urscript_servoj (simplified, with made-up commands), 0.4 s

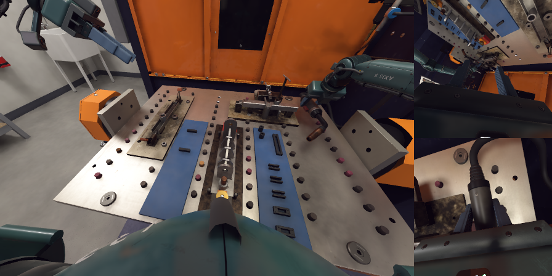R joints 104 40 -120 53 -76 53 18, 689 -397 54, 47 -4 -88, -11 -99 -1, 40. L joints 101 61 -67 89 -51 89 -22, 463 229 287, 12 -72 -69, 91 36 -22, 52. Torso joints 252. Base. Head 5 45. Camera 111 7 382, 70 6 -71, 9 -100 0
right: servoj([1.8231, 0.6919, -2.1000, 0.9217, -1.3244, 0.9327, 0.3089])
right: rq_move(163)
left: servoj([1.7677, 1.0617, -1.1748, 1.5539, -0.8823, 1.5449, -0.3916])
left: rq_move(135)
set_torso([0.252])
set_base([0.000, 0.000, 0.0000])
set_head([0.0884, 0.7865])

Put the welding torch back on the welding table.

right: servoj([1.7631, 0.6779, -2.0917, 0.8908, -1.3204, 0.8965, 0.2883])
right: rq_move(185)
set_base([0.000, 0.000, -0.0002])
